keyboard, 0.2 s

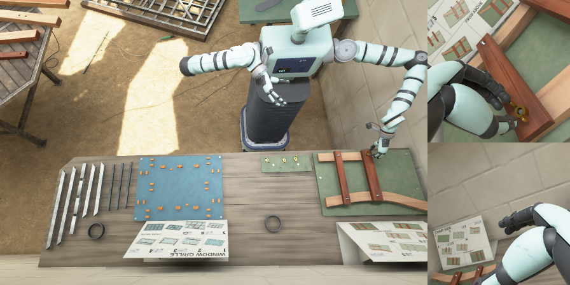R 239 799 507, 91 35 -22, -24 1 -97, 81, tips 13 -10 103, 18 89 104, 3 90 105. L 751 1180 383, 0 100 3, -5 -3 100, 17, tips 13 -25 105, 20 -54 105, 5 -54 105. Base. Camera 2136, -5 93 36, 100 5 0

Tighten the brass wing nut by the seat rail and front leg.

L> a1 q23
